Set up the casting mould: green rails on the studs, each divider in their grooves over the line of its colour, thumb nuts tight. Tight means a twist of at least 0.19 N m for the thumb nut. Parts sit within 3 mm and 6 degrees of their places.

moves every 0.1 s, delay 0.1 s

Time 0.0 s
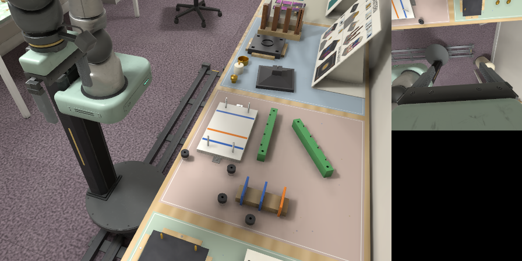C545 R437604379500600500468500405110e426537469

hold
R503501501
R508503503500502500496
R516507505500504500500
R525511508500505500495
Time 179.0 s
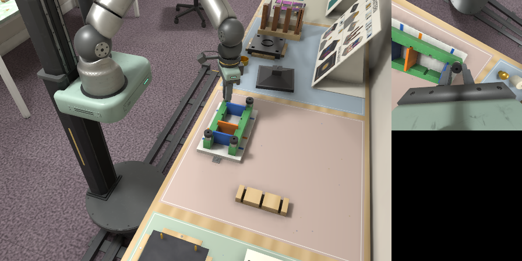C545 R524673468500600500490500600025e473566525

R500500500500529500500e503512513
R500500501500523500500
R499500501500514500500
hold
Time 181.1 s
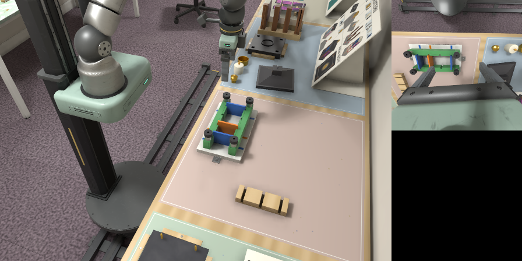C545 R524645468500600500524500597110e462560529

hold
hold
R500500500
hold
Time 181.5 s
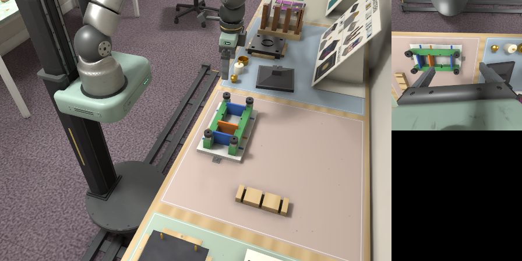C545 R524644468500600500524500597110e462560529

hold
hold
hold
hold
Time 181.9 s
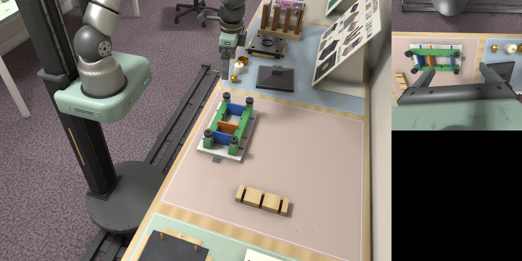C545 R524644468500600500524500597110e462560529

done
